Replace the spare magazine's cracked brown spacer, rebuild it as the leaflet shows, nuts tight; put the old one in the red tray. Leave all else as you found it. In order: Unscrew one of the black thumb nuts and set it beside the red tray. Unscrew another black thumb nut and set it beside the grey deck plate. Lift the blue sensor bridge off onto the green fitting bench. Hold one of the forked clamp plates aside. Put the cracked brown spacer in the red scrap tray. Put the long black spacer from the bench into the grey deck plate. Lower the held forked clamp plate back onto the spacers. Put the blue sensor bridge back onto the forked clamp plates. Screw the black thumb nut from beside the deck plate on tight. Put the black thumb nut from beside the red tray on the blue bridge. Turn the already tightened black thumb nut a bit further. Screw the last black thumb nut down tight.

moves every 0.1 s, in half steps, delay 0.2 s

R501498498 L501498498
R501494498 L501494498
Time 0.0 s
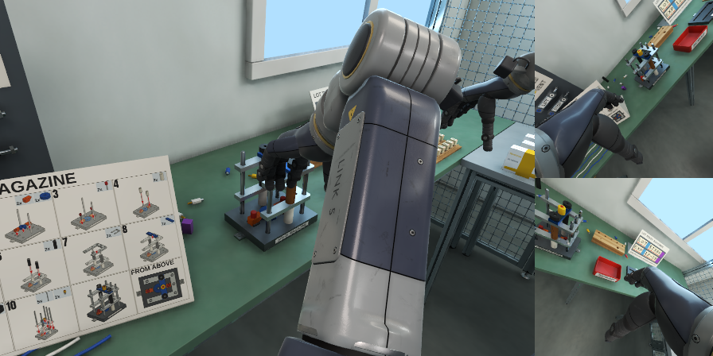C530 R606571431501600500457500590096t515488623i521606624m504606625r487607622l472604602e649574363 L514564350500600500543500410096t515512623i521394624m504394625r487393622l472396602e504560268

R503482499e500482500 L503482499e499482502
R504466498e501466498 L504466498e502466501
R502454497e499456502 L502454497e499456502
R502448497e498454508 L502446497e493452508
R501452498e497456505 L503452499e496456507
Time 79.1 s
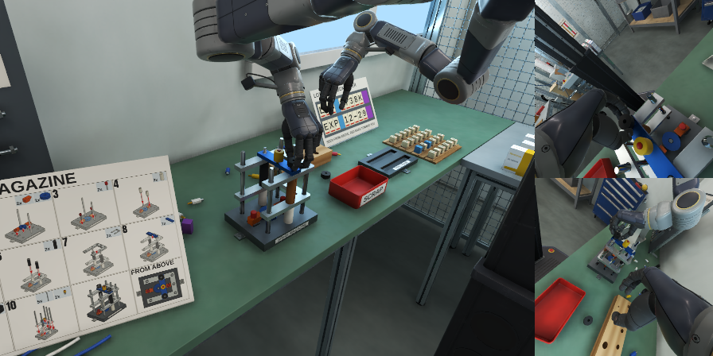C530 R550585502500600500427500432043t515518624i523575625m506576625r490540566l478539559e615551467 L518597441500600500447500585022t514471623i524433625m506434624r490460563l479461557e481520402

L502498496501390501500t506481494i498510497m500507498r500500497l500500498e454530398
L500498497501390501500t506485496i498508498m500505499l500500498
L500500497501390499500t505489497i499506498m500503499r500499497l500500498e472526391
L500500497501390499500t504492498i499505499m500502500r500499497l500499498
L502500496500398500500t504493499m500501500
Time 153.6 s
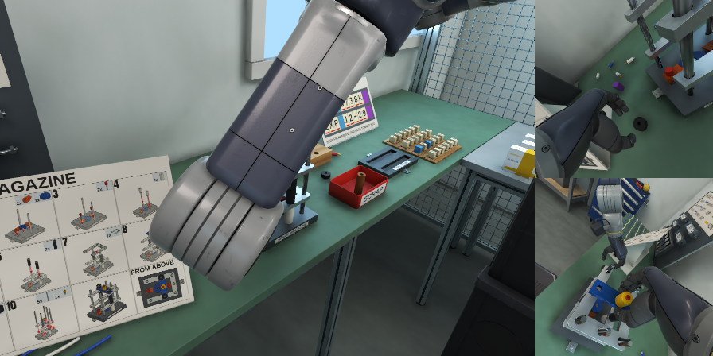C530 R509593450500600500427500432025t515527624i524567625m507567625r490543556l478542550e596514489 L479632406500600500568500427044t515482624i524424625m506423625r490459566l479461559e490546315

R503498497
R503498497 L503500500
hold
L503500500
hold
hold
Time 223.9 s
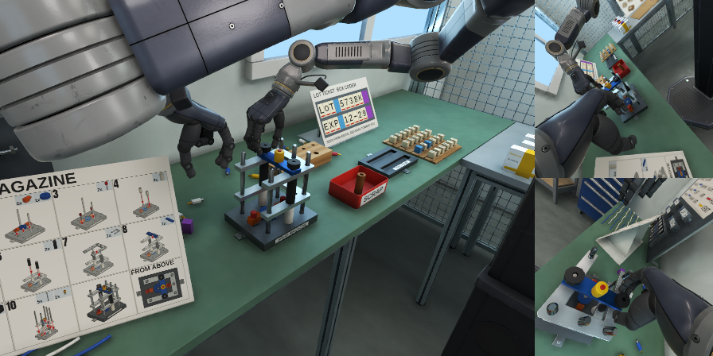C530 R501598460501600501428502431036t515521624i524572626m506572625r490540565l478539559e594540474 L473577396500600500425500434050t516485624i523421625m506421625r490460566l478461560e469512308

R500496497499420501500t500504500m500496500
R500496497500466500500t500503500i500498500m500496500
R504498499500492500500t500507499i500496499m500497499
Rt502522494i499489497m499490497r500500497l501500498
Rt504536485i498483494m499485493
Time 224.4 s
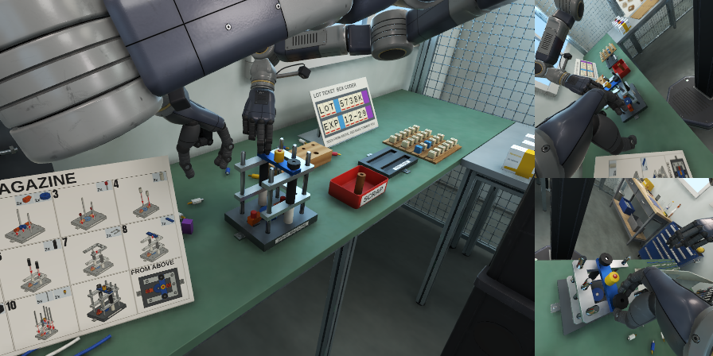C530 R500597459501600500496500400028t515524624i524567625m506568625r490540566l478539559e570529472 L473578396500600500425500434050t516485624i523421625m506421625r490460566l478461560e469512308

R504500501501530499500t504533486m499486494r500500497l501501497e529508513
R503500500501574499500t504530489m500487495r500500497l501500497
R506498500500602500500t504525491i497485495m500489496r500500497
R506498500501610501500t504521494i498488497m500492498r500500497l500500498e609550503
R504500499500604500500t504515496i498491498m500494498r500500497l500500498
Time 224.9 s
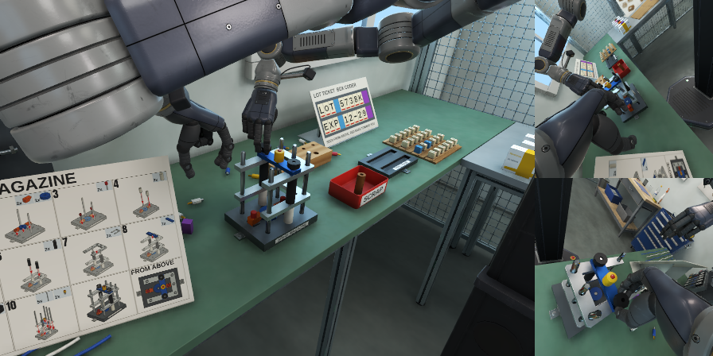C530 R500597460501600501471501404022t514528623i524566625m506564624r490540563l479540556e579533474 L473578396500600500425500434050t516485624i523421625m506421625r490460566l478461560e469512308

R504500499500594500500t504510498i499493499m500496499l500500498
R504500499500588500500t504507498i499495499m500497499r500501497l500501498
R503500497500586500500t504505499i499496499m500498500l500501498
R503500497501586499500t503503499m500499500l500501499
R504500499501592499500r499501500l500501500
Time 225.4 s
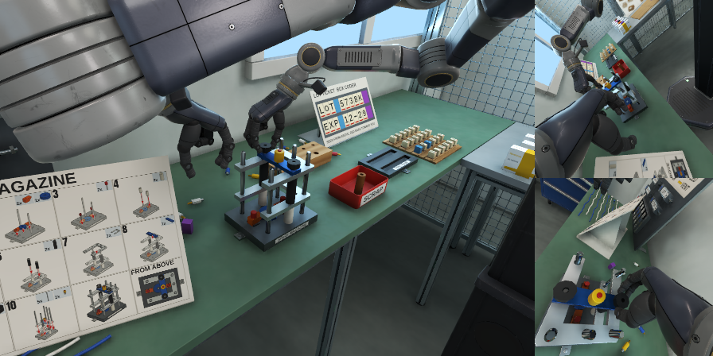C530 R500597460501600500405501468024t514527624i524566626m506565625r490540559l479540553e602545471 L473577396500600500425500434050t516485624i523421625m506421625r490460566l478461560e469512308

R504500499501600499500t503506499i499495499m500498499
R504500499501604499500t504510498i499493498m500496498e461532440
R504502499503608497500t504514497i499491498m500494498r500501499l500500499
R503502500503610497500
R503502500503610497500e404484487
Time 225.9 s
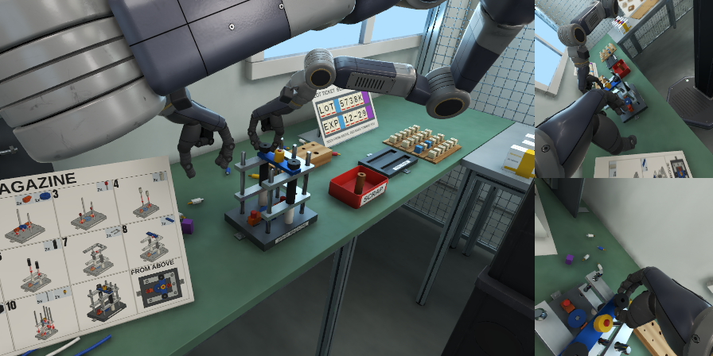C530 R500597459500600499416501555024t515527624i524566625m506566625r490542558l478541552e601557454 L473577396500600500425500434050t516485624i523421625m506421625r490460566l478461560e469512308

R503502500501610499500t503513497m500496499r500501499l500501499
R503502500501610499500t503511498i499493498m500497499
R504502499501582496500t501506499i499497499m500499500
R503502497501536496500t500501500i500501500m500501500r500499500l500499501
R503502500500482497500t500499500i500502500m500501500e510500510
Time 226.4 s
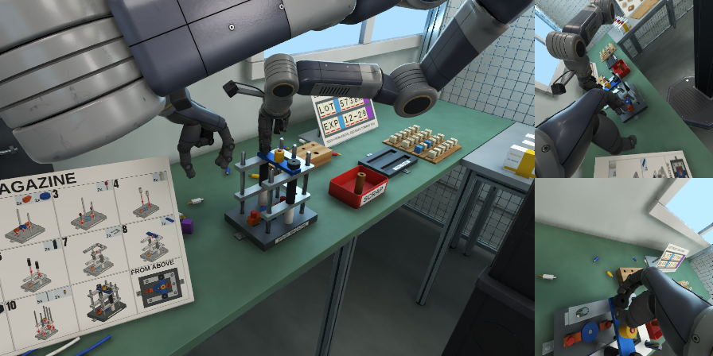C530 R500597460499600500506500600023t515526624i524565625m506564624r490543556l478542551e577553448 L473577396500600500425500434050t516485624i523421625m506421625r490460566l478461560e469512309

R504502501499430499500t501497500i500503500m500502500
R506502500500400500500t501496500i500504500m500504500
R504500499500392500500t500496500i500505500m500505500r500499502l501500501e599526519
R503498497500390500500t500497500m500505500r500499504l501498503
R501498499500390503500t500499500r500499503l501498503e582506518
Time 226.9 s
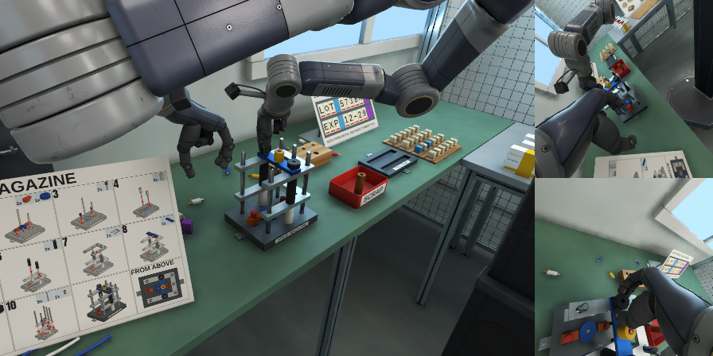C530 R500597460500600500477500597030t515523624i524569625m506568625r490542556l478541552e584555450 L473577396500600500425500434050t516485624i523421625m506421625r490460566l478461560e469512309

R501498499500392503500r500499506l501499505
R503498500501394501500
R504498501500398500500r500500504l500500503e521454574
R506500503499404501500r500500502l500500502
R504500504499410501500r500500502l500500502
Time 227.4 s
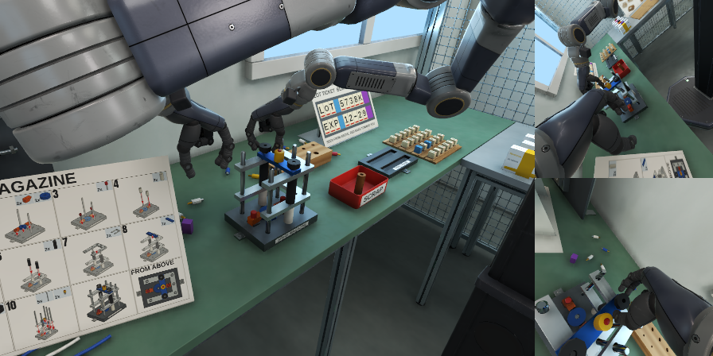C530 R500597459501600501405500530036t515521624i524572625m506572625r490540563l479539557e603555457 L473577396500600500425500434050t516485624i523421625m506421625r490460566l478461560e469512308

R503500503499410499500m500500501
R501498501499410499500
R500496500499404501500
R501498499499396501500t500501500i500499500m500499500
R501498499499392501500t500505500i500495500m500494500
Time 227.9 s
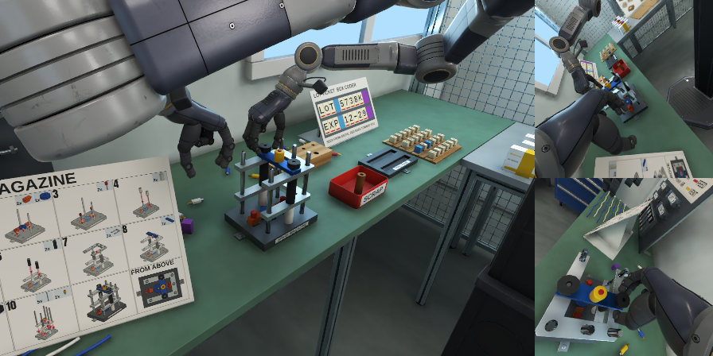C530 R501598460502600501416502446036t515521624i524572625m506573625r490540566l478539559e598541474 L473577396500600500425500434050t516485624i523421625m506421625r490460566l478461560e469512308

R501498499499392501500
R500496497499422501500t500505500i500495500
R501496496499466501500t500505499i499497499m500498499
R504496499500492500500t501515496i499492498m500493497r500500498l500500498
Rt502525492i498488496m500489495r500500497l501500497
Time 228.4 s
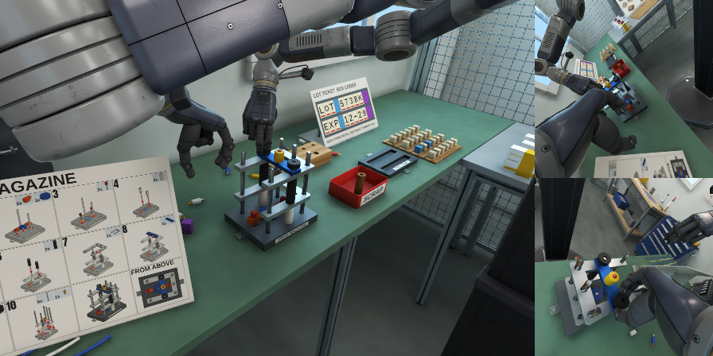C530 R500597459500600500493500400027t515525624i524568626m506567626r490540566l478539560e572530473 L473578396500600500425500434050t516485624i523421625m506421625r490460566l478461560e469512308

Rt502523493m500490496
R504498499501528499500r500500497l501501497e528506515
R506498500501574499500t503520494i499490497r500500497
R506498500500602500500t502512497i499494499m500495499l500500498
R506498500500608500500t503511497i499495499m500496499r500500497l500500498e607546505
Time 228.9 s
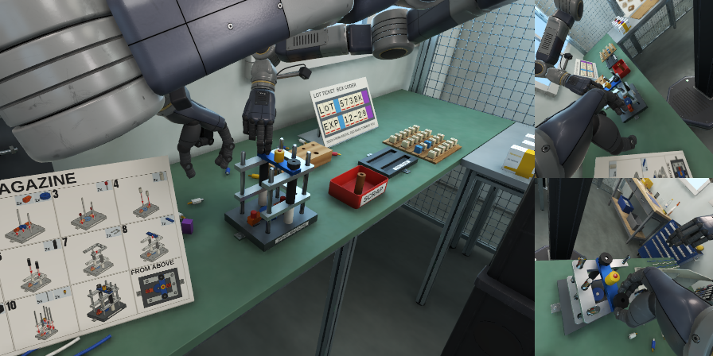C530 R500597459501600501488501401023t514527624i524566625m506565624r490540563l479540556e573530473 L473578396500600500425500434050t516485624i523421625m506421625r490460566l478461560e469512308

R504498499500604500500l500500498e592550483
R504500499500598500500r500501497l500501498
R504498499500592500500t504509498l500501498e554548458
R503498497500590500500t504508499i499495499r500501498
R501498499500592500500l500501498
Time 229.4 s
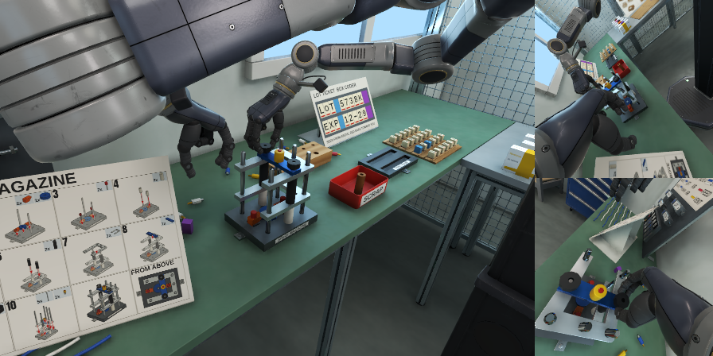C530 R501597460501600500411501454024t513528624i524567625m506566625r490540559l479540553e599543472 L473577396500600500425500434050t516485624i523421625m506421625r490460566l478461560e469512308

R504498499503596500500t504508498m500496499r499501499
R503500497501602499500t503506498i500497499m500497499
R503500497501606499500t503504499i500498499m500498499r499501500l500500501
R504502499503608497500r500500502l501499502e437508469
R503502500503610497500t503507499i499496499m500496499
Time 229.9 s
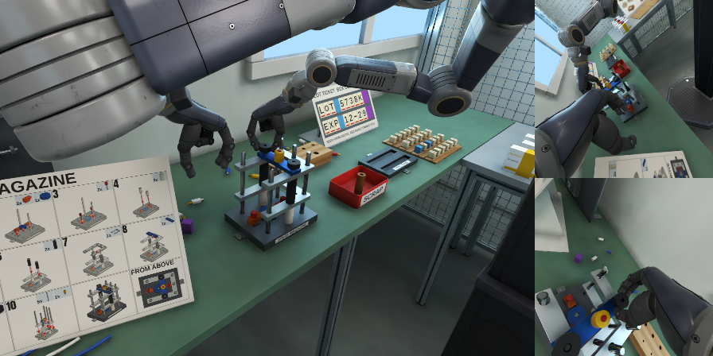C530 R500597459500600499409501541024t515527624i524567625m506566625r490542556l478542551e603557455 L473577396500600500425500434050t516485624i523421625m506421625r490460566l478461560e469512308

R503502500503610497500t503512497i499493499m499494498r500500501
R503500500503610497500t503518495i499491498m499492497r500501499e394470488
R503500500501608499500t503516496i499493498m500494498l500501499
R503500500501574499500t501507498i500497499m500498499
R504500499500526497500t501499500i500501500m501501500r500499501l500500501
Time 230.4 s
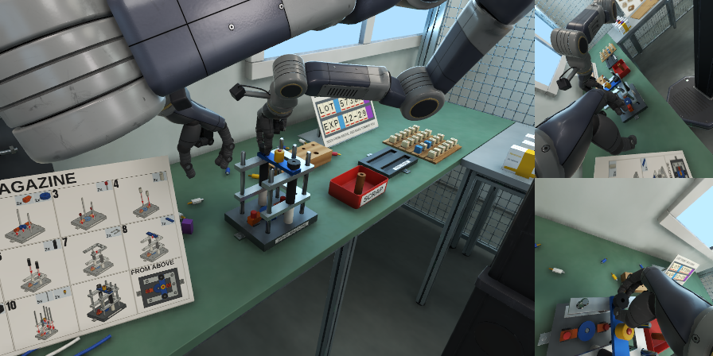C530 R500597459500600500489500599023t515527624i524566625m506564624r490542558l479541553e581554449 L473577396500600500425500434050t516485624i523421625m506421625r490460566l478461560e469512309

R503500500500470497500t501498500i500502500m500502500r500499501l500499501
R504500501500422500500t501496500i500504500m500503500
R503500500500398500500t501496500i500504500m500505500e592528523
R504498499500392500500
R503498497500392500500t500498500m500503500r500500501l501500501e592516511
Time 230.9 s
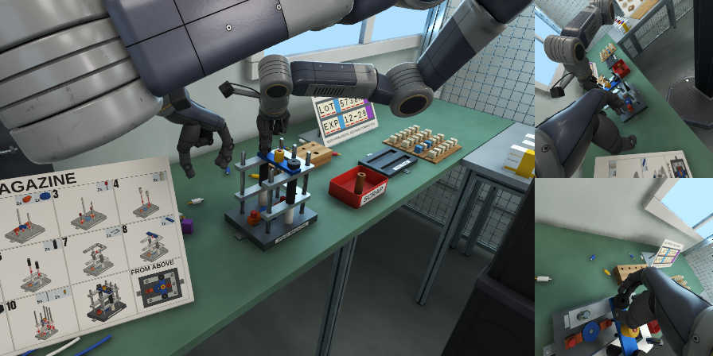C530 R500597460500600500493500600028t515524624i524568625m506567625r490541558l478541553e580554448 L473578396500600500425500434050t516485624i523421625m506421625r490460566l478461560e469512309

R501498499500392503500i500501500m500502500r500500503l500500502
R503498500500394503500r500500504e559492532
R503498500500396503500
R503500503499398501500i500501500m500501501l500500502
R503502503497402500500r500500502
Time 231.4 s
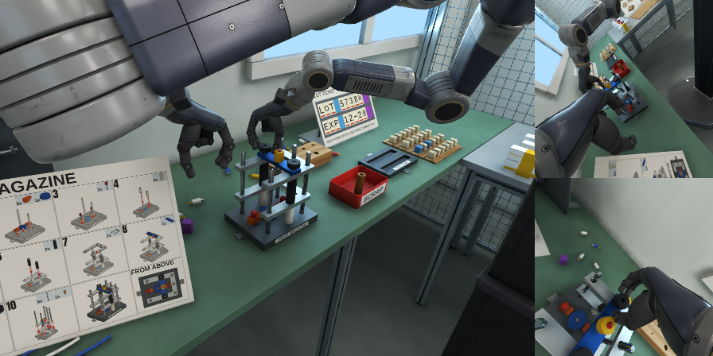C530 R500597459501600500411501545035t515521624i524572625m506572624r490541561l478541555e602557453 L473577396500600500425500434050t516485624i523421625m506421625r490460566l478461560e469512308

R504500501499406499500r500500502
R504498501499408501500r500500502l500500502
R501498501499406501500
R501498501497400500500r500499501
R501496499497394500500t500504500i500497500m500496500r500499502l501499502
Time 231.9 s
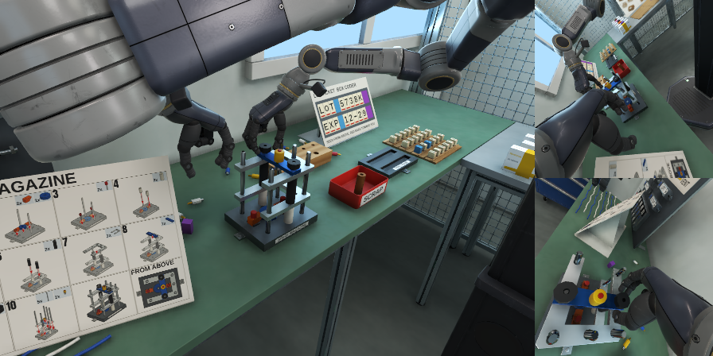C530 R501598459501600501411501455037t515521624i524572625m506573625r490541564l478541557e600544471 L473577396500600500425500434050t516485624i523421625m506421625r490460566l478461560e469512308

R500496497499392501500i500496500m500495500
R500498497499400501500t500504500i500496500m500495500e381442484
R500496497499438501500t499503500i500496500m500496500
R501494499500478500500t500503500i499499500m500498499r500500499
Rt501518495i499492498m500491496r500500497l500500498
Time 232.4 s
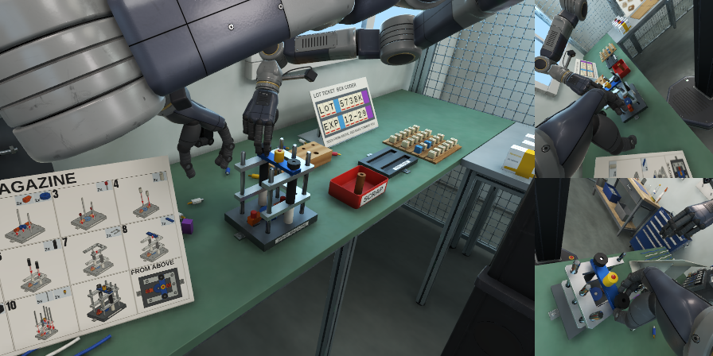C530 R501598459501600500478500402030t516524624i524570625m506569625r490540566l479540559e574531473 L473577396500600500425500434050t516485624i523421625m506421625r490460566l478461560e469512308

Rt503532487i498485495m500485493
Rt503534487i498484495m499485494r500500497l501500497
Rt503530488r500500497
R504498499500526500500t503526490i498486496m499487495r500500497l501501498
R504500499501570501500t503522493i499489498m501490497r500500497l500500498
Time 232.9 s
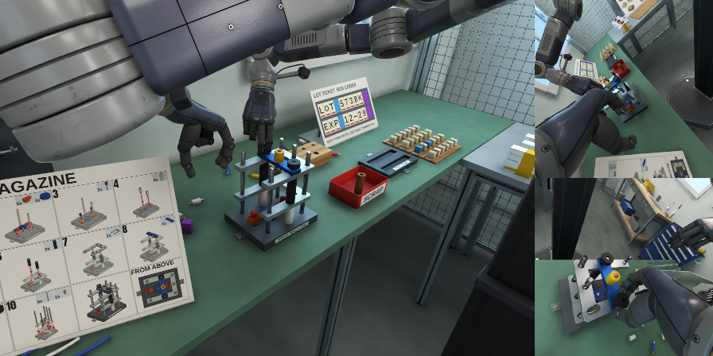C530 R500597460501600500496500400022t515528624i524566625m506565624r490540564l479540557e570529472 L473577396500600500425500434050t516485624i523421625m506421625r490460566l478461560e469512308

R506500500503598500500t502516495i499492498m501493498r500500497l500500498
R506500500500608500500t502512497i499495499m501496499l500500498e606546503
R506500500500606500500t502508498i499496499m500496499r500501497l500501498
R504500499500596500500t503505499i499498499m500497499l500501498
R504500499500588500500t503503499m500498499
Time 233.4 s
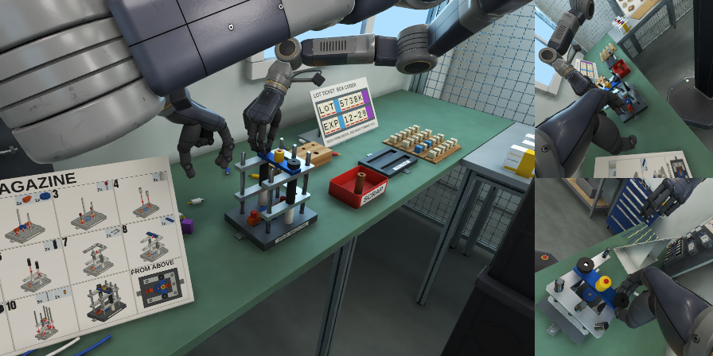C530 R500597460501600501436501423023t514528624i524566625m506565625r490540559l479540554e590538475 L473577396500600500425500434050t516485624i523421625m506421625r490460566l478461560e469512308

R504500499500586500500t503505499m500497499r499502499
R503500497500588500500t503509498i499495499m500495498
R503500497501592499500t503515496i499492498m500492497
R503500497501596499500t504522493i499489497m499489496
R503500497501600499500l500501499e466536441
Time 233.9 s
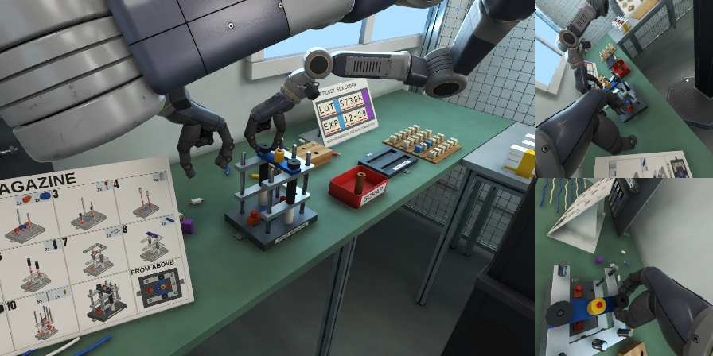C530 R500598460500600500400500499025t515527624i523567625m506566625r490542557l478541552e604549465 L473577396500600500425500434050t516485624i523421625m506421625r490460566l478461560e469512308

R503502497501604499500t504520494r500501499
R503502500501608499500t504519495m500491497
R503502500503610497500t504518495i499491498m500492497e407484487
R503502500501610496500t504516496i499492498m500493498
R503502500500610497500t503514497i499494499m500495499
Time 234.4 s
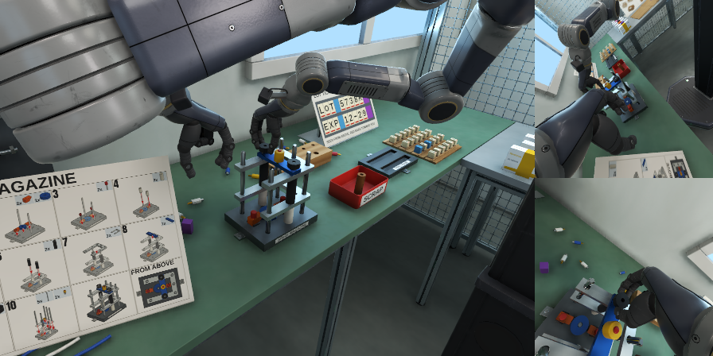C530 R500597459500600499442501582023t515527624i524566625m505564624r490543556l478542551e594558451 L473577396500600500425500434050t516485624i523421625m506421625r490460566l478461560e469512308

R501502499501592499500t502509498i499497499m500497499
R503502497503546497500t500502500i500499500m500500499
R503502500500492497500t501499500i500501500m500501500
R504502501499440499500t501498500i500503500m500502500e549516522
R504502501500404500500t501497500i500504500m500503500
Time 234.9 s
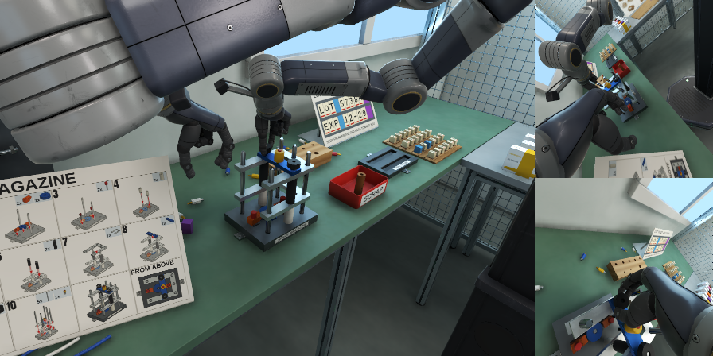C530 R500597459500600500521500598024t514527624i524566625m506565625r490543556l478542551e572551446 L473578396500600500425500434050t516485624i523421625m506421625r490460566l478461560e469512309

R504500499500392500500t500497500i500504500m500504500
R503498497500390500500i500502500m500503500e595518514
R503498497501390501500t500498499m500503500
R501498499500392503500t500499500i500501500r500500503l500500503e567494529
R501498499500394503500m500502500r500498506l501498505
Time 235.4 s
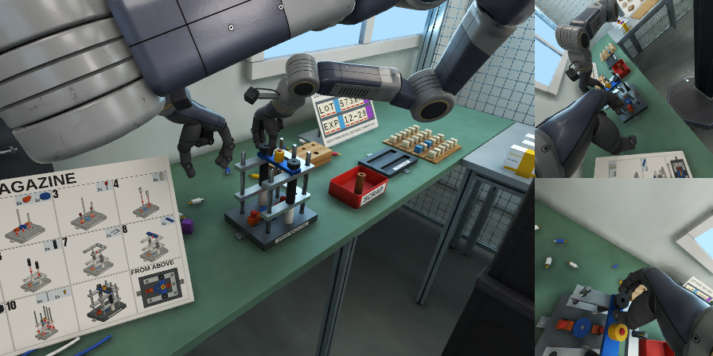C530 R500598459501600499443501582033t515522624i524571625m506569625r490543556l478542551e593557451 L473577396500600500425500434050t516485624i523421625m506421625r490460566l478461560e469512308

R503500503500398503500
R504500501500404500500i500501500m501501501r500500503l500500503
R506500503500408500500m501501501r500500502l500500502
R503500503499408501500r500500502
R501498501497410500500
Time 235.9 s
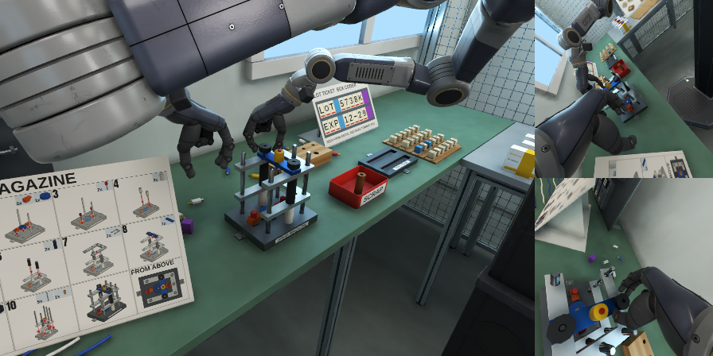C530 R500598459501600501400501498036t515521624i524572625m506572625r490542562l478540556e604550465 L473577396500600500425500434050t516485624i523421625m506421625r490460566l478461560e469512308

R501496501499406499500r500500502l500500501
R501498499499398501500
R501498499499394501500t500505500i500496500m500495500r500499502l501499502
R501498499499392501500e379444490
R500496497499412501500t500505500i500496500m500494500
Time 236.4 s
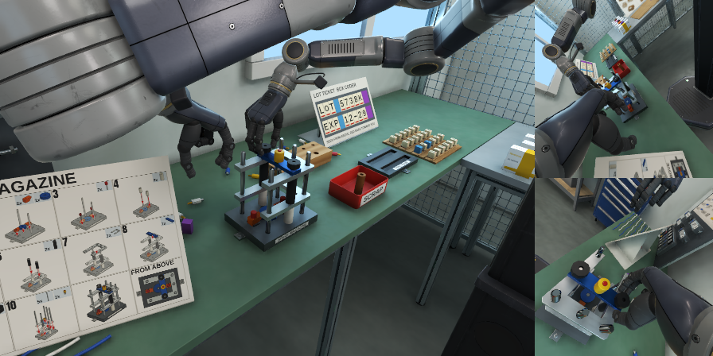C530 R501598460501600501440501420036t515521624i524572625m507572626r490542565l478540558e589537475 L473577396500600500425500434050t516485624i523421625m506421625r490460566l478461560e469512308

R499496499499456501500t499500500i500501500m500499500
Rt501513497i499495499m500494498r500500499l500500499
R506498500t501521494i499491498m499491496r500500497l500500497
Rt502523493i499490498m499490496l501500497
R507498499501520499500t502523492i499490497m499490496r500500497
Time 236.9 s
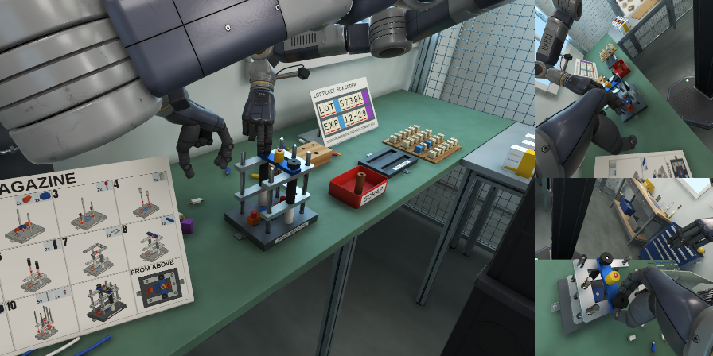C530 R500598459500600500496500400027t515525624i524569625m507566625r490541566l479539559e570528472 L473578396500600500425500434050t516485624i523421625m506421625r490460566l478461560e469512308

R504498499501564499500t503524492i499488497m500489496r500500497l501501498
R504498499501596499500t504523493i499489497l500500498e606544520
R507498499500606500500t504520494i499491498m500491497r500500497l500500498
R506498497500604500500t504515496i498494499m500494498r500500497l500500498
R504498499500598500500t505510498i499496499m500495499l500501498e577552470
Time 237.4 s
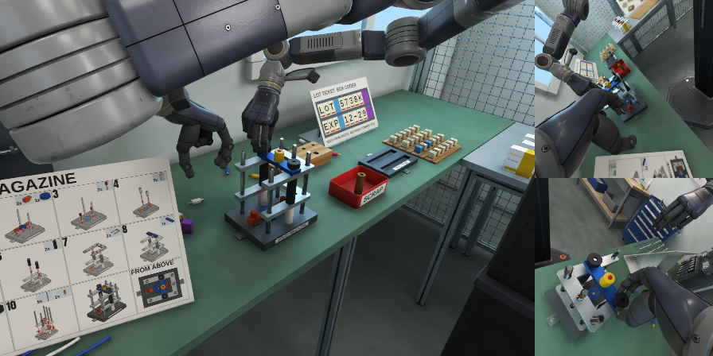C530 R500598460501600501456501410022t514528624i524566625m506565624r490541561l479540555e584534475 L473578396500600500425500434050t516485624i523421625m506421625r490460566l478461560e469512308

R503500497501592501500t505507498i499497499m500497499r500501497l500501498
R504500496501590501500t504505499i499497499m500498499l500501498
R504498496500590500500t503504499i499498499r500501499l500501499
R503498497500594500500r500501501l500500501
R501500496501600499500t503508498i499495499m500495498r500501501
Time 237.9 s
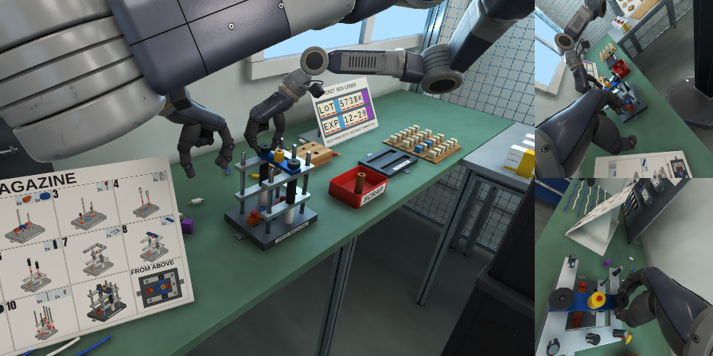C530 R501598460501600500402501481024t514528624i524567625m506566625r490541557l478541552e603548468 L473577396500600500425500434050t516485624i523421625m506421625r490460566l478461560e469512308

R503500497501606499500t504513497i499493499m500493498r500501500l501500500
R501500499501608499500t504517495i499491498m500492497r500501498l500501499e443514461
R501502499503608497500
R501502499503610497500t503515496i499493498m500494498l500501499
R501500499501610499500t503513497i499494499e396474490
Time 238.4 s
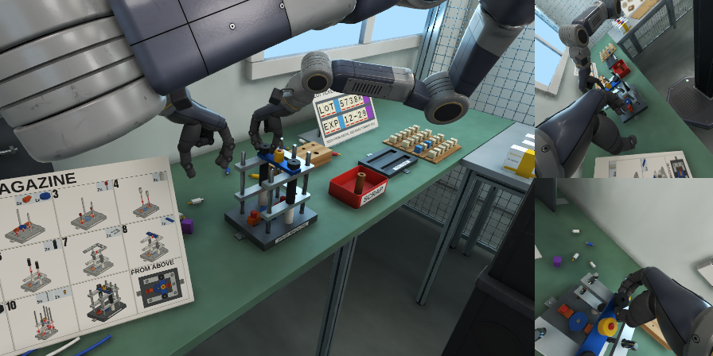C530 R501598460500600499428501570023t515528624i523567625m506565625r490542558l479541552e598558451 L474577396500600500425500434050t516485624i523421625m506421625r490460566l478461560e469512308

R501500501501610499500m500495499
R503500500501588499500t502507498i500497499m500497499
R501500499501542499500t501501500i500501500m500501500
R503500500500488497500t501499500i500502500m500502500
R504500501499434499500t501498500i500503500m500502500
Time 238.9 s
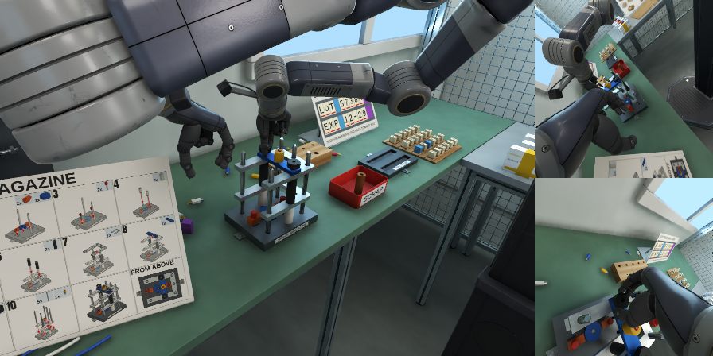C530 R501598459499600500518500598023t514527624i523566625m506565625r490543556l478542551e574552447 L473577396500600500425500434050t516485624i523421625m506421625r490460566l478461560e469512309

R503500500500402500500t501497500i500504500m500504500e587526524
R503500500501392501500t500497500
R503500500501392501500i500501500m500503500
R503498497499392501500e582510513
R501496499499392501500t500499500m500502500r500499502l500498502
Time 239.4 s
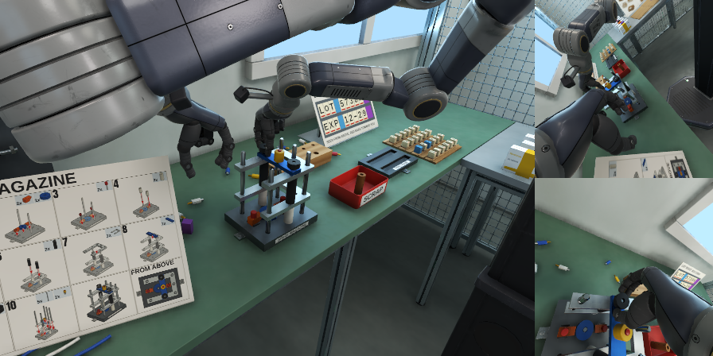C530 R500598460501600500459500591032t515523624i523571625m506569625r490543556l478542551e589557450 L473577396500600500425500434050t516485624i523421625m506421625r490460566l478461560e469512309

R503498500500394503500t499498500e546478550
R503500500500398503500i500501500r500500504l500499504
R506502503500402500500t500499500m500501500r500499504l500500503
R504500504500404500500l500500502
R503498503497406500500i500501500r500500502l500500502
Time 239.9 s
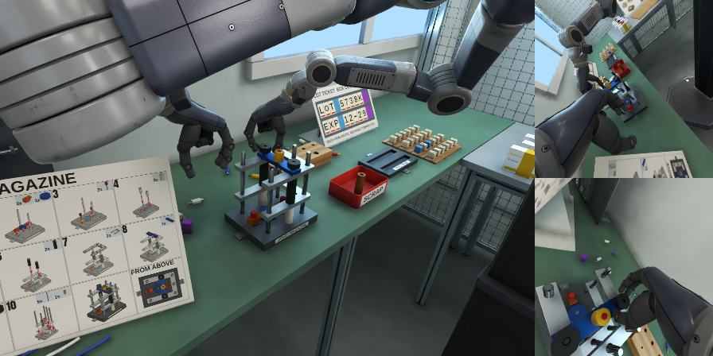C530 R500598459501600501401501513035t515521624i523571625m506571625r490542559l478540553e604554460 L473577396500600500425500434050t516485624i523421625m506421625r490460566l478461560e469512308

R501498501497406500500r500500502
R500496500499402501500
R501496499499396501500t500502500m500499500r500499504l501499503
R501498499497392500500t500505500i500496500m500496500
R501498499497394500500t500505500
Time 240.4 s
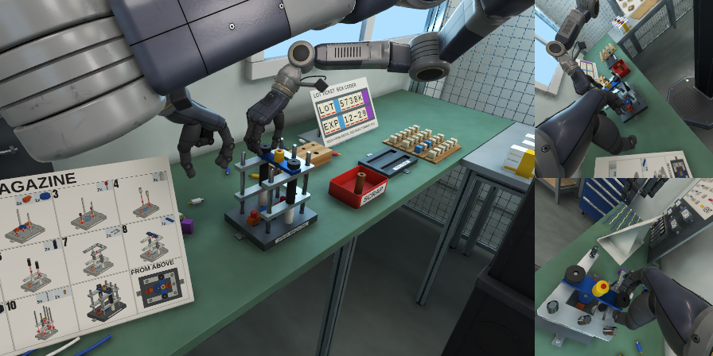C530 R501598460501600501423502437036t515521624i523572625m506572625r490541563l478540557e593540474 L473577396500600500425500434050t516485624i523421625m506421625r490460566l478461560e469512308

R500496497499426501500t500505500m500496500
R500496497499468501500i500496500m500497500
Rt500507499i500498500r500500499
Rt501519494i499493498m500493497r500500497l500500498
Rt503530489i498488496m500488495
